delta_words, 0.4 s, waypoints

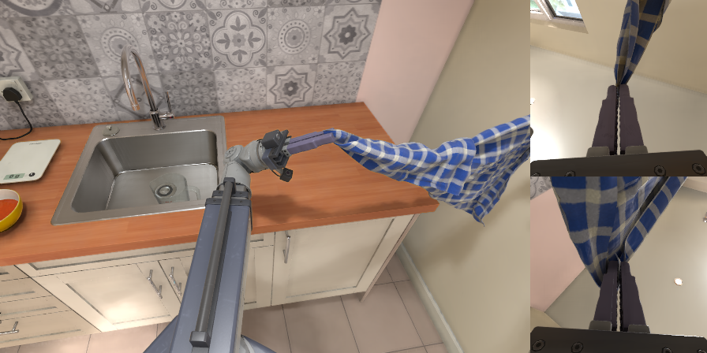R 644 325 504, -75 -56 36, -37 -9 -92, 3. L 121 328 429, 76 -56 -32, 34 -8 94, 2. Camera 1611, 0 71 70, 100 -1 0

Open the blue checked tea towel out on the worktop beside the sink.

R right 2 down 1 away 1 tipaway 0 close 3 L right 3 down 1 away 2 tipaway 0 close 2
